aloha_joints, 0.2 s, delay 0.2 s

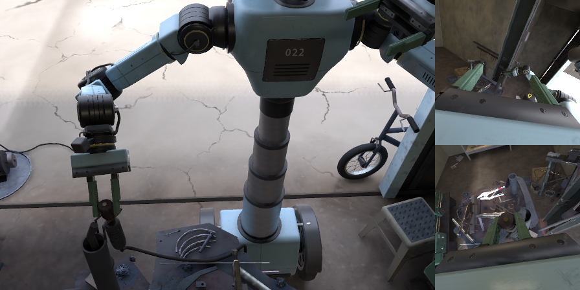R joints -4 57 22 123 -122 71 13, 452 -434 314, 76 9 -64, 11 -99 0, 31. L joints 67 38 -13 142 -97 69 39, 304 77 628, 43 -90 -7, -89 -44 12, 101. Torso joints 450. Camera 909 -221 989, -68 3 -73, 4 100 0
[1.177, 0.667, -0.219, 2.480, -1.687, 1.196, 0.687, 0.92, -0.069, 1.000, 0.376, 2.152, -2.137, 1.238, 0.220, 0.28, 0.450]

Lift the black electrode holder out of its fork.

[0.905, 0.711, -0.217, 2.503, -1.825, 1.108, 0.524, 0.61, -0.081, 1.009, 0.421, 2.214, -2.117, 1.286, 0.256, 0.00, 0.450]
